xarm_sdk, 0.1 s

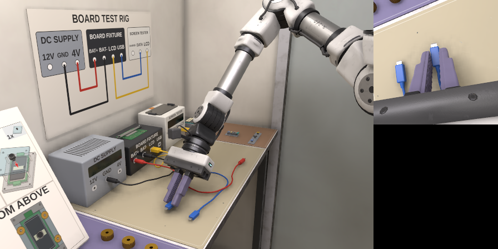R 607 242 26, -4 71 -71, 100 5 0, 12. Base. Camera 174 731 430, 59 -74 -32, -78 -62 0
arm.set_servo_cartesian([606.9, 241.6, 26.3, -179.9, -45.0, 92.9])
arm.set_gripper_position(91)
base.move(0.0, 0.0, 0.0)

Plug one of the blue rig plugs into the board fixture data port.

arm.set_servo_cartesian([621.3, 222.0, 53.9, -179.9, -45.0, 86.1])
arm.set_gripper_position(1)
